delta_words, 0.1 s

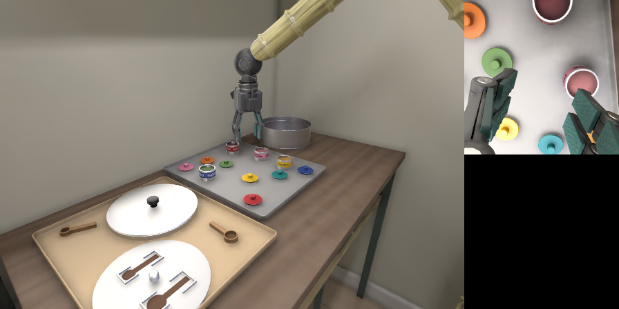R 49 295 857, 0 100 0, 95 0 31, 64. Base. Camera 408, -1 40 92, 100 1 0

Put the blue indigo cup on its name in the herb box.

R left 38 down 8 near 38 tipaway 0 B500500500
